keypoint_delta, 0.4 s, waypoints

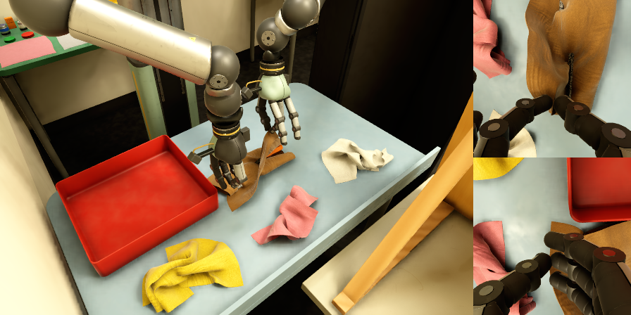R -22 601 525, 5 100 -7, -60 9 80, 0, tips 0 -9 144, 23 2 146, 0 5 147, -23 3 146. L 81 555 675, 1 97 -23, -58 20 79, 0, tips 0 11 145, 23 -78 145, 0 -7 147, -23 -78 145. Base. Camera 714, -1 70 71, 100 2 0

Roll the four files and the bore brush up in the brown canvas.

R500500500t500501499i500500500m500496498r500500500 L476500523491500503486503510t500489496i500500500m500516492r500500500 B500500500
